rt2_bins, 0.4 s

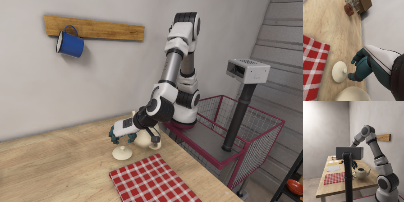R 749 22 87, -22 -40 -89, 88 -47 0, 34, tips 15 22 124, 21 71 126, 4 71 125, -13 72 122. Camera 992 500 514, -55 -73 -41, -82 56 11

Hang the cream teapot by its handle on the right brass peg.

0 104 148 154 127 129 174 164 128 128 128 128 128 128 128 128 128 128 128 128
